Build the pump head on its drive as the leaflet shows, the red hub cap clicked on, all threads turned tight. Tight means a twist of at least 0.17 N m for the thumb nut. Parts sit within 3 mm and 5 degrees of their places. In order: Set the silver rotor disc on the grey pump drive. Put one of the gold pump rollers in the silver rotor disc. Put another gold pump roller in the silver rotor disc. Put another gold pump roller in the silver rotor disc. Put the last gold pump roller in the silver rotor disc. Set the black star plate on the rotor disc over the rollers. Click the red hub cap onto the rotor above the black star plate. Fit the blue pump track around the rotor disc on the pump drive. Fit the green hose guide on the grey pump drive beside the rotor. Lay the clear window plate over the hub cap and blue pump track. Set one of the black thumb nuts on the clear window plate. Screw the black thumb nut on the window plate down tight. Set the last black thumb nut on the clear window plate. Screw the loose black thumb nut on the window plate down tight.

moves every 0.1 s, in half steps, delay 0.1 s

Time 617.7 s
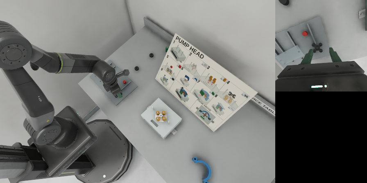C566 R437721346500600499548499412057e397582326

R490520506500502500500
R498510501
hold
hold
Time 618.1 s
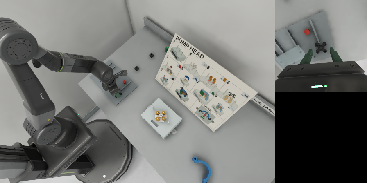C566 R435726348500600499546499411060e399584330

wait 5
R501500498
hold
hold
hold
R499510498
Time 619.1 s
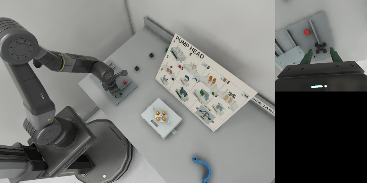C566 R435726348500600500547500411060e399584330

R499522498
R500526500
R498522499
R498512499
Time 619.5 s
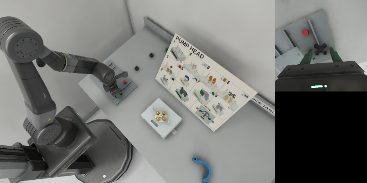C566 R435730348500600500547500411060e401586333

hold
hold
R501500498500500500478
hold
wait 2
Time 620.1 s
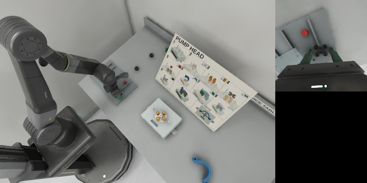C566 R435731348500600500547500412060e402587334

hold
R499500498
hold
hold
hold
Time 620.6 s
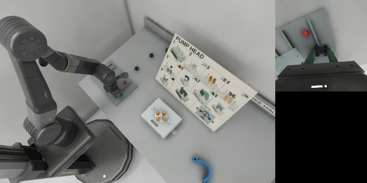C566 R435731348500600500546500411041e402587334

R503472497500502500500
R513444491500504500500
R536430474500510500500
R558434460500516500500
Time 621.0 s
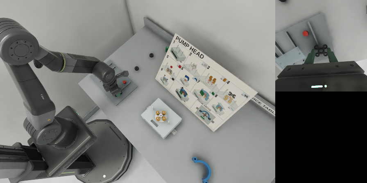C566 R437724346500600500544500410041e399584329

R576442450500518500500
R583452444500518500500
R586456442500518500500
R586456442499520498500
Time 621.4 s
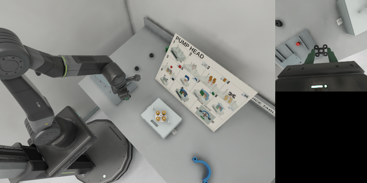C566 R454712335499600501532501405041e400580317

R586456442499520498500
R586456442498518499500
R586456442498518499500
R585458444500518500500
